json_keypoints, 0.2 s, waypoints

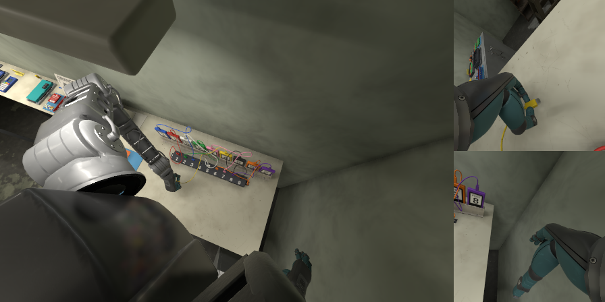R 250 -266 257, -1 0 -100, 100 0 -1, 96, tips 15 -12 123, 21 106 124, 4 106 125, -13 107 122. L 43 299 42, 42 -3 -91, 70 65 30, 4, tips 18 -33 106, 18 -59 109, 7 -45 62, -10 -43 56. Base. Camera 191 42 969, 19 25 -95, 80 -59 0
{"right": {"points": [251.9, -265.8, 377.1, 192.4, -266.0, 257.8, 308.4, -265.8, 256.4], "thumb": [14.9, -12.0, 123.1], "index": [21.1, 105.6, 124.2], "middle": [3.9, 106.3, 125.3], "ring": [-12.5, 106.7, 121.6]}, "left": {"points": [-7.0, 302.2, 150.4, 51.9, 306.5, 45.3, 34.9, 290.7, 37.9], "thumb": [18.3, -33.0, 106.2], "index": [18.0, -59.5, 109.0], "middle": [6.7, -45.1, 62.3], "ring": [-10.2, -43.0, 55.7]}, "base": [0.0, 0.0, 0.000]}

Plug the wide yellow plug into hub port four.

{"right": {"points": [252.1, -265.7, 377.1, 192.7, -266.0, 257.8, 308.7, -265.8, 256.4]}, "left": {"points": [-13.1, 311.9, 150.0, 58.4, 305.3, 53.4, 44.7, 292.6, 46.1], "thumb": [18.3, -39.0, 103.2], "index": [20.0, -50.5, 104.0], "middle": [6.7, -45.1, 62.2], "ring": [-10.2, -42.4, 56.0]}, "base": [0.0, -0.1, 0.000]}
